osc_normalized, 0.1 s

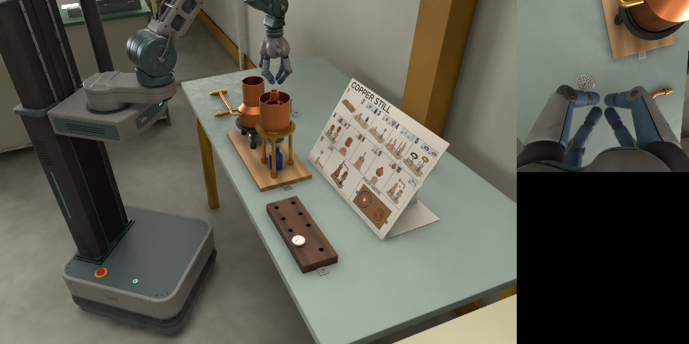R 487 383 874, -1 -1 -100, -93 36 0, 19, tips 0 -20 155, 17 0 154, 0 17 154, -15 0 154. Base. Camera 889 -1000 1534, -27 75 -60, 95 30 -4

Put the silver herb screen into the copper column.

[0.077, 0.053, -0.067, 0.000, 0.000, 0.000, 0.84, 0.000, 0.027, -0.008, -0.033, 0.000, -0.012, 0.000, -0.035, -0.012, 0.035, 0.000, -0.012, 0.000, 0.000, 0.000]
